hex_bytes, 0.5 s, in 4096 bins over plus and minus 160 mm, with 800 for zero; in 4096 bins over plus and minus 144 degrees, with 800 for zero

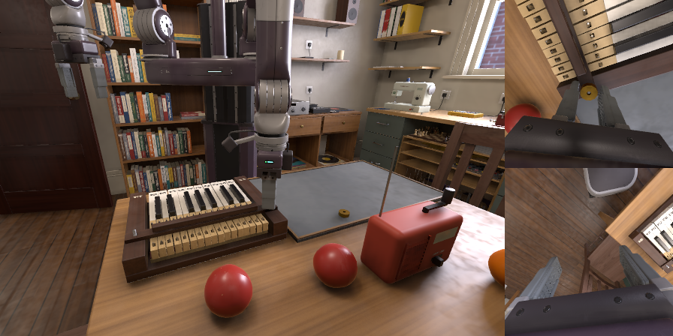R -448 45 661, 0 100 0, 96 0 -27, 94. L 41 261 472, 1 100 0, 13 0 99, 32. Base. Camera 341, 0 36 93, 100 -1 0

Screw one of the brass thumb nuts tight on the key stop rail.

8008008008008008000008087FC7FD7FF8007FEC33800800800
